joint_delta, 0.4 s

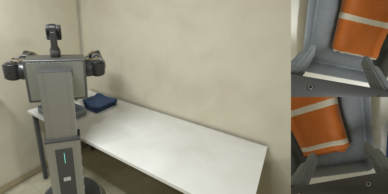R joints 92 9 -113 112 -65 -8 -28, 422 -57 130, 2 6 -100, 63 -78 -4, 88. L joints 93 0 -117 73 -65 14 24, 552 47 131, -6 -1 -100, -63 78 3, 88. Torso joints 816. Base. Camera -1402 -119 850, 88 -30 -36, -31 -95 4

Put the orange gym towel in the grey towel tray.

R568481552564456555589510 L561552542587462516524510 B500500500
